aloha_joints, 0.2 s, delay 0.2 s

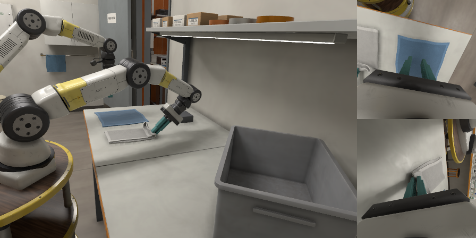R joints 28 62 -3 50 10 106 -70, 576 -366 30, -46 53 -71, -47 53 70, 7. L joints -14 42 12 71 -17 72 -17, 669 -37 154, 0 0 -100, 72 70 0, 30. Camera -386 -834 473, 89 32 -33, 36 -93 6
[-0.246, 0.733, 0.205, 1.243, -0.305, 1.253, -0.292, 0.27, 0.493, 1.081, -0.046, 0.866, 0.168, 1.847, -1.217, 0.06]

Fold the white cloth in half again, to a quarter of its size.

[-0.246, 0.732, 0.205, 1.243, -0.305, 1.253, -0.292, 0.27, 0.495, 1.087, -0.044, 0.820, 0.169, 1.886, -1.210, 0.29]
